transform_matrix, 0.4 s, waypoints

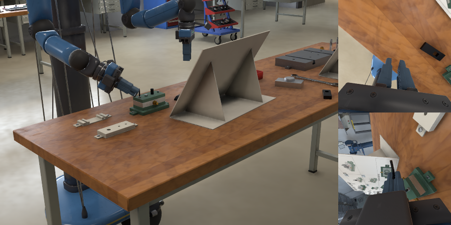R 522 -131 96, 69 52 -50, -39 -32 -87, 4. L 400 259 132, -1 0 -100, 55 -84 -1, 16. Base. Camera 1734 -1095 571, -69 64 -34, 69 73 -3
right matrix: 0.614 -0.385 0.689 0.522 -0.789 -0.320 0.524 -0.131 0.018 -0.866 -0.501 0.096; gripper: 0.004
left matrix: 0.836 0.549 -0.007 0.400 0.549 -0.836 0.002 0.259 -0.005 -0.006 -1.000 0.132; gripper: 0.016
base: 0.000 0.000 0.000

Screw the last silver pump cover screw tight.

right matrix: 0.433 -0.455 0.778 0.511 -0.901 -0.230 0.367 -0.136 0.012 -0.860 -0.510 0.094; gripper: 0.000
left matrix: 0.836 0.549 -0.008 0.400 0.549 -0.836 0.002 0.259 -0.005 -0.006 -1.000 0.132
